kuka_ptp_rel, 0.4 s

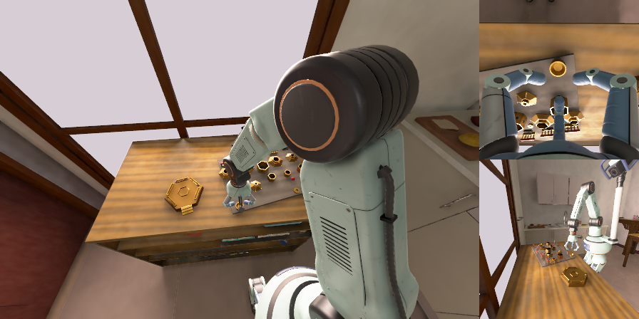R joints -25 25 124 -5 27 -30, 352 172 76, -1 0 -100, 50 87 -1, 45, tips 0 -31 133, 26 15 133, -27 15 133. Torso joints 307. Base. Head -6 50. Camera 47 202 715, 64 -7 -77, -11 -99 0

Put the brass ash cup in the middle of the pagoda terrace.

PTP_REL {A1 0.48, A2 3.42, A3 0.73, A4 -0.64, A5 -4.45, A6 0.26}
GRIP(45.6)
